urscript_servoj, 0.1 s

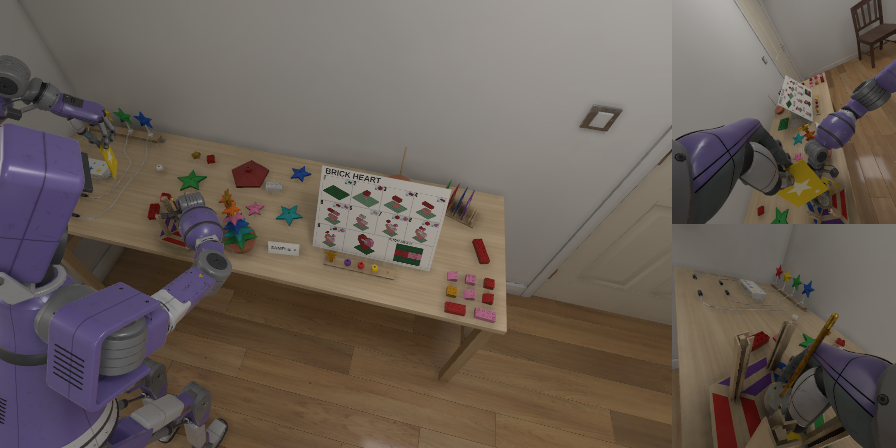R joints 79 -1 -69 57 58 -49 4, 532 174 788, -17 14 -98, 66 75 -1, 36, tips 15 21 124, 24 72 126, 6 72 125, -10 43 56. L joints 147 65 -85 107 115 -80 -2, 441 204 1221, 0 0 -100, -64 77 0, 0, tips 15 -39 124, 24 -53 126, 6 -53 125, -10 -43 55. Torso joints 431. Base. Camera 5 -656 1909, 54 24 -80, 43 -90 2
servoj([1.3734, -0.0255, -1.1970, 1.0016, 1.0068, -0.8476, 0.0775]) # right
rq_move(160) # right
set_thumb([0.015, 0.021, 0.124]) # right
set_index([0.024, 0.072, 0.126]) # right
set_middle([0.006, 0.072, 0.125]) # right
set_ring([-0.010, 0.043, 0.056]) # right
servoj([2.5608, 1.1403, -1.4877, 1.8735, 2.0081, -1.3886, -0.0294]) # left
rq_move(255) # left
set_thumb([0.015, -0.039, 0.124]) # left
set_index([0.024, -0.053, 0.126]) # left
set_middle([0.006, -0.053, 0.125]) # left
set_ring([-0.010, -0.043, 0.055]) # left
set_torso([0.431])
set_base([0.000, 0.000, 0.0000])

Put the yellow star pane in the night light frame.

servoj([1.3731, -0.0254, -1.1962, 1.0012, 1.0087, -0.8474, 0.0761]) # right
rq_move(157) # right
set_index([0.024, 0.073, 0.125]) # right
set_middle([0.006, 0.073, 0.125]) # right
set_thumb([0.016, -0.049, 0.121]) # left
set_index([0.023, -0.048, 0.124]) # left
set_middle([0.006, -0.048, 0.123]) # left
set_ring([-0.010, -0.043, 0.056]) # left
